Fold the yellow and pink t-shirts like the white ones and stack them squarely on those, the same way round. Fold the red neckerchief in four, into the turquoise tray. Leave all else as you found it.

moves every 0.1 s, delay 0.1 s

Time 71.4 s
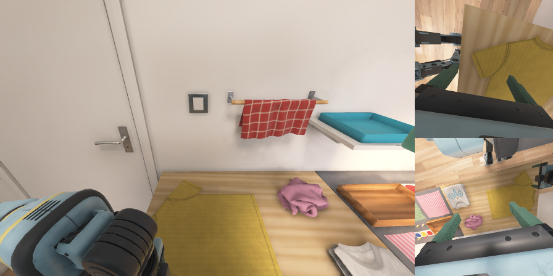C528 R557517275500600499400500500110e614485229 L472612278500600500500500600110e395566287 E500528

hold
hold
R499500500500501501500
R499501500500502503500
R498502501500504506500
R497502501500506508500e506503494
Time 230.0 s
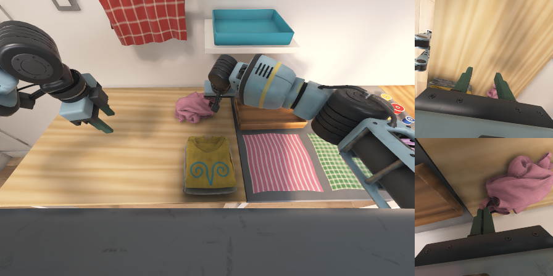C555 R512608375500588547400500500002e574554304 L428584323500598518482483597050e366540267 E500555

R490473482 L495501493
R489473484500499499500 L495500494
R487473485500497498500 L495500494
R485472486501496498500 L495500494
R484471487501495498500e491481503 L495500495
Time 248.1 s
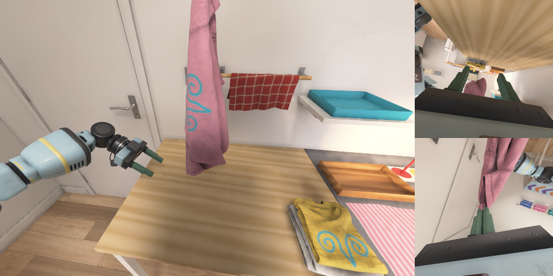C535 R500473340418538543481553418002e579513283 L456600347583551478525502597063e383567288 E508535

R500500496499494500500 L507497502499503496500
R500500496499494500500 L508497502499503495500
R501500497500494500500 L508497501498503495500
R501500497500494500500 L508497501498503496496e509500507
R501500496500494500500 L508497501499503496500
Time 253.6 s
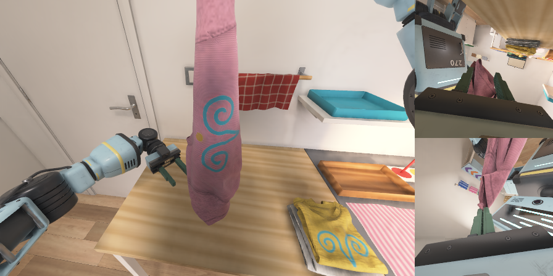C535 R504473311416541464553552434002e566510283 L481594327566519428574500567047e407577300 E508535

R501500492499495501500 L504501492499504500500
R502500493499495501500 L503500493499503500500
R501500495 L502500495499502499500
R500500497500498500500 L501500497500502499500
R500500498
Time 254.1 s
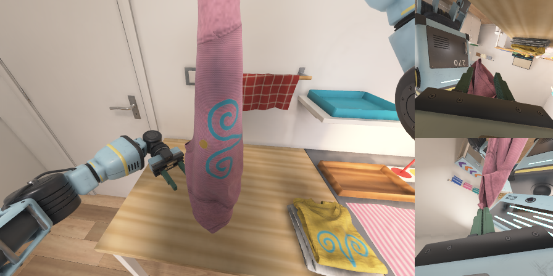C535 R505473308418539458557553437002e566511284 L483595324563517424577500564047e408578300 E508535

L500500500500500500500
hold
hold
hold
hold
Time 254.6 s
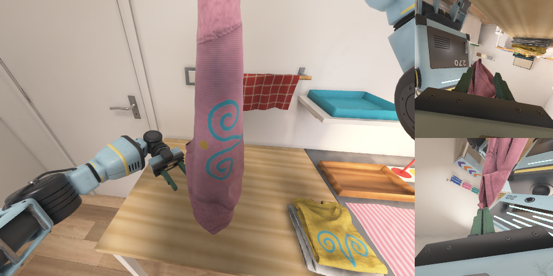C535 R505473307418539458558553437002e566511284 L483595324562517424577500563047e409578300 E508535

hold
hold
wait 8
L501500498500500500497
L502500495500500500495
L504500491499500500500
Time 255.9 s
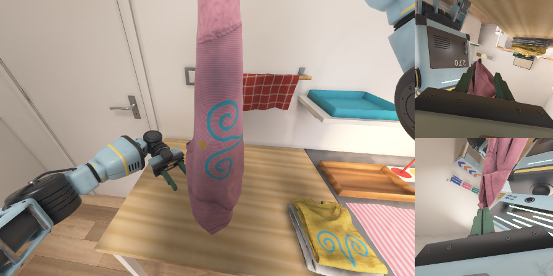C535 R505473307418539458558552437002e566511284 L483595324562517424577500563042e408578299 E508535

L506500488499500499500
L508501485499500499500
L510501484499500499496
L510500483499500499500
L510500483499500499500
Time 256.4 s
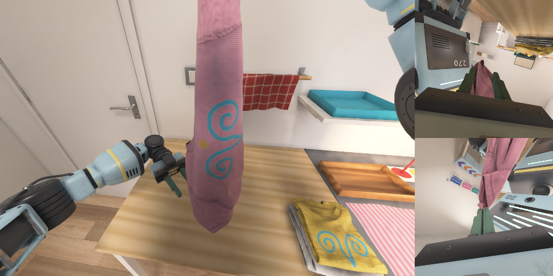C535 R505473307418539458558552437002e566511284 L487595316563515423577500563038e405581297 E508535

L510500483e495502497
L511501484e496501497
L511501484e497503497
L512502484500500500497e498504497
L512501484
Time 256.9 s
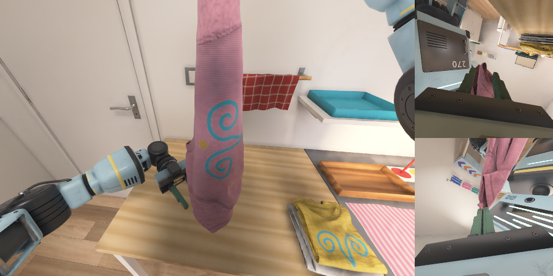C535 R505474307418539458558553437002e566511284 L492595308563514423577500563038e403583295 E508535

L512500485
L512500485
L513501485
L512501487
L510500489
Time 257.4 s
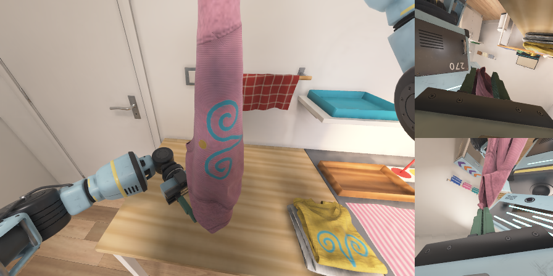C535 R505473307418539458558552437002e566511284 L500596299563514423577500563035e404585294 E508535

L507500492
L504500495
L502500498
hold
hold
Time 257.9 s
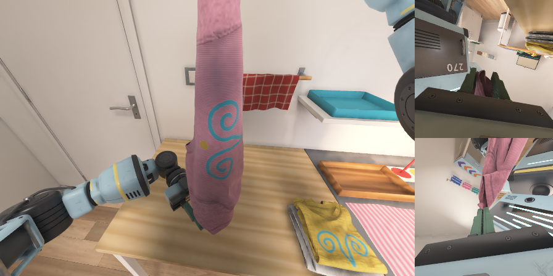C535 R505473307418539458558552437002e566511284 L503596296563514423577500563035e404586294 E508535

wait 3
L501501498500500500497
L503501497500500500495
L504501494
L505501493e500499501
L505501494
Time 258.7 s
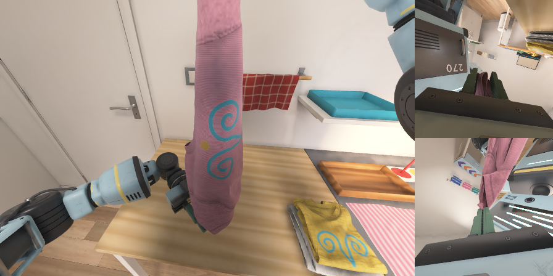C535 R505473307418539458558552437002e566511284 L504596293562514423578500563030e404586294 E508535

L503500497
L501500498500500500497
L500500499500500500508
hold
hold
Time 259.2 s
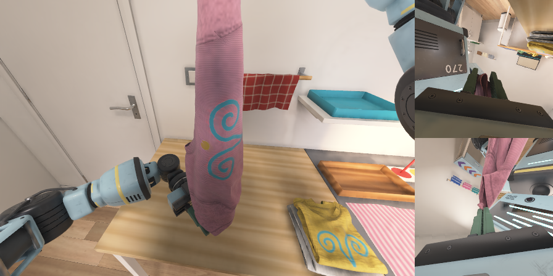C535 R505473307418539458558552437002e566511284 L505596292563514423577500563028e404586294 E508535

hold
hold
hold
L500500500500500500494
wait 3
L500500500500500500495
hold
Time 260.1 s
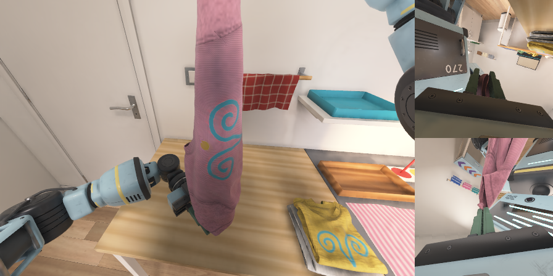C535 R505473307418539458558552437002e566511284 L505596292563514423577500563017e404586294 E508535

hold
hold
L500500500500500500494
hold
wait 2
L500500500500500500497
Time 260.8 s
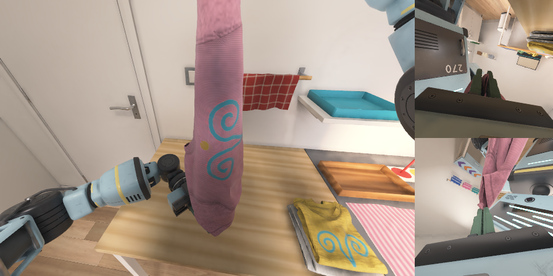C535 R505473307418539458558552437002e566511284 L505596293563514423577500563011e404586294 E508535

hold
hold
hold
L500500500500500500495
hold
hold
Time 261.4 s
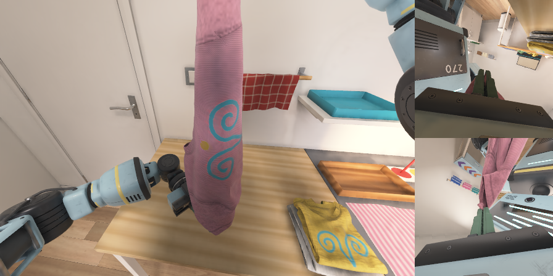C535 R505473307418539458558552437002e566511284 L505596293563514423577500563003e404586294 E508535

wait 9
R502500501500501500500 L498500502500499500500
R504501502500502500500 L494499504501498501500
R508502505499504500500 L487497508502497502500
R511503507499506500500 L481496513503496503500
R514505508499508500500 L477494516503495504500
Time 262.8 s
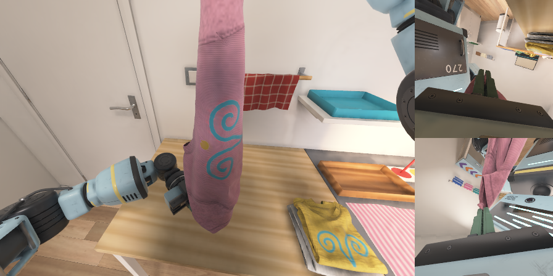C535 R507474309416539461555552434002e569513285 L501595295565517426575500566003e400584293 E508535

R516507508499509499500 L475492517504494505500e477483495
R517508508498509499500 L474492517504493505500e477482494
R517508508498508500500 L475491516504493504500e478484492
R517509508498508500500 L476490515505493504500e479485492
R518511508498508499500e523512498 L477489515506493504500e480485491
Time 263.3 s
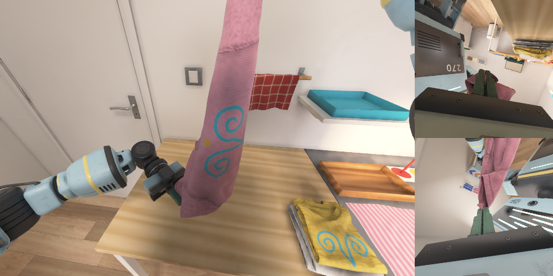C535 R516478313412539474544550425002e580520286 L488591304572528436567501575003e388576289 E508535

R520512506498507499500 L477488514506493503500e481485490
R522512505499507499500 L476487513506492503500
R523515506498507500500 L475486513506492504500
R524516505498507500500 L475484513507492504500
R525518505498507500500 L475483513508492504500
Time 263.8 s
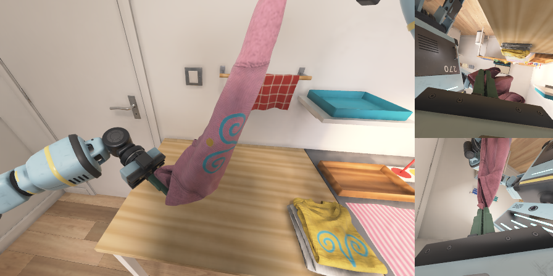C535 R527485317409539485533546418002e593529284 L475584312577540450555496583003e377567283 E508535

R526518504499507500500 L475482512508492503500
R526520504499507500500 L475480512507492503500
R525521504498506500500 L476480511507492504500
R524522504498506500500 L478479511508492504500
R523523504498506500500 L480478511508491503500e488483487
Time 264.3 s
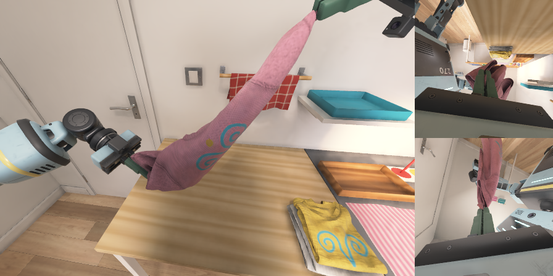C535 R540496319408539496523544413002e605540280 L461574318580551469543487589003e369559275 E508535

R520524504498506501500e521521487 L482478510508491503500e489484487
R518524504498506501500 L484478510507492503500e492486490
R515524504498506500500 L487477510507493503500
R512526506497506500500 L490477510507492503500
R508525505498506501500 L495476509506492503500
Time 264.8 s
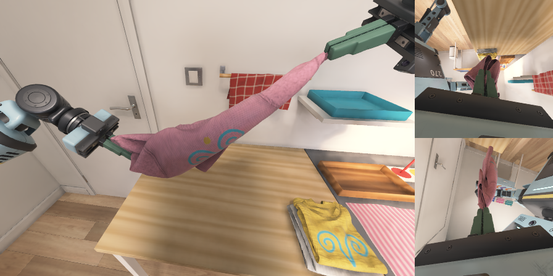C535 R550509321408538505512541410002e614551274 L453562324580559489530476592003e365552270 E508535

R505526506498506501500 L498477509505493503500
R503528506497506500500 L500475509505494504500
R502527506497506500500 L501476509505494504500
R501517504498504501500 L501484506503496502500
R500506501
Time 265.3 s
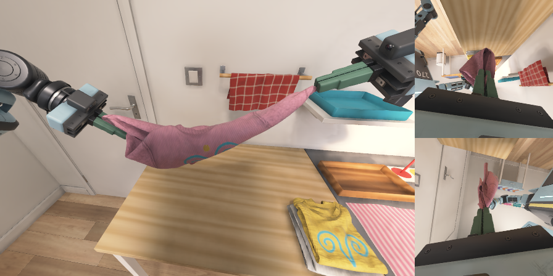C535 R552522323408538513502537407002e618560269 L452550328577564503522470593003e366549272 E508535

hold
hold
hold
hold
hold
hold
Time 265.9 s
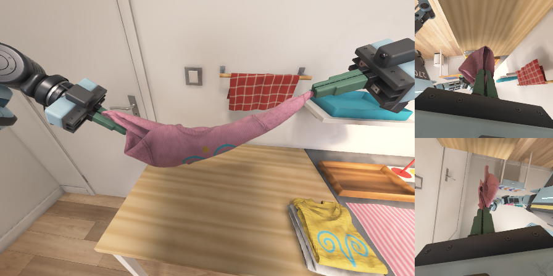C535 R552524324408537514501537407002e618562268 L452548328577564504521469593003e366548272 E508535

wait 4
R501514503499503500500 L501488504502497503500
R501529506498505501500e508517487 L502475508504495506500
R502536507497506502500 L504468510505494507500
R502536506497506502500 L504468510505493508500
R501537506496506501500 L503469510505493508500
